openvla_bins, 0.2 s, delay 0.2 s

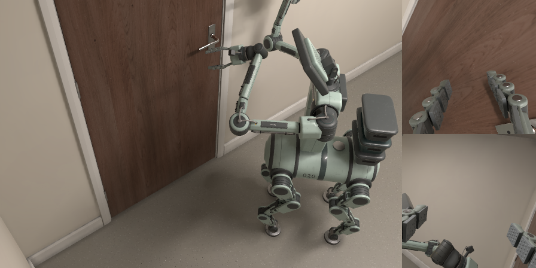R 344 -603 1994, -41 45 -79, -86 -48 18, 116. L 46 -343 2110, -87 7 49, -18 -96 -19, 58. Camera 2390, 1 -66 -75

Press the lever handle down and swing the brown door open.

128 128 128 128 128 128 255 137 101 147 130 122 110 128
